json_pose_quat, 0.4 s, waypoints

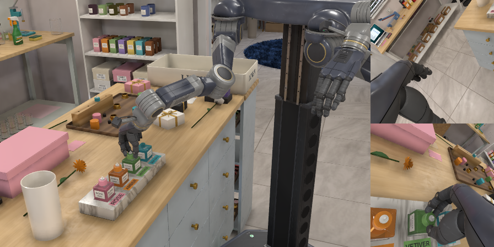R 616 -139 101, 0 -2 -100, -5 -100 2, 16, tips 7 32 124, 25 63 125, 6 64 126, -10 43 56, -22 42 51. L 356 401 350, 0 0 -100, -100 0 0, 96, tips 15 12 123, 21 -106 124, 4 -106 125, -13 -107 122, -28 -104 102. Base. Camera 1259 903 737, -59 -70 -40, -75 66 -3
{"right": {"position": [0.616, -0.139, 0.101], "rotation": [0.012, 1.000, -0.023, -0.001], "gripper": 0.016, "thumb": [0.007, 0.032, 0.124], "index": [0.025, 0.063, 0.125], "middle": [0.006, 0.064, 0.126], "ring": [-0.010, 0.043, 0.056], "little": [-0.022, 0.042, 0.051]}, "left": {"position": [0.356, 0.401, 0.350], "rotation": [0.002, 0.707, -0.707, 0.000], "gripper": 0.096, "thumb": [0.015, 0.012, 0.123], "index": [0.021, -0.106, 0.124], "middle": [0.004, -0.106, 0.125], "ring": [-0.013, -0.107, 0.122], "little": [-0.028, -0.104, 0.102]}, "base": [0.000, 0.000, 0.000]}

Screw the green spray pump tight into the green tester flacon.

{"right": {"position": [0.615, -0.142, 0.135], "rotation": [0.011, 1.000, -0.023, -0.002], "gripper": 0.033, "thumb": [0.011, 0.020, 0.124], "index": [0.025, 0.072, 0.125], "middle": [0.006, 0.074, 0.126], "ring": [-0.010, 0.041, 0.060], "little": [-0.021, 0.040, 0.053]}, "left": {"position": [0.356, 0.400, 0.350], "rotation": [0.001, 0.707, -0.708, 0.000]}}
